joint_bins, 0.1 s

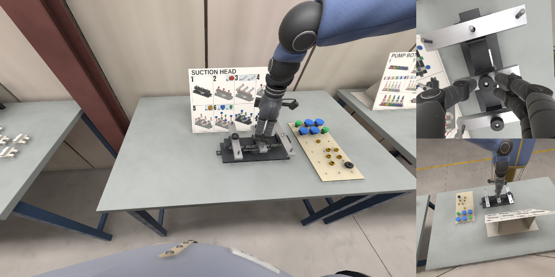R joints 125 34 -117 130 -68 18 7, 581 -131 129, 0 -1 -100, -100 9 0, 30, tips 0 -27 177, 15 25 178, -15 26 178. Torso joints 613. Base. Camera 133 7 576, 65 11 -76, 16 -99 0

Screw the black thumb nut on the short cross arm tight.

129 128 128 129 129 127 92 49 128 128 128 128 128 128 128 128 128 128 128 128 128
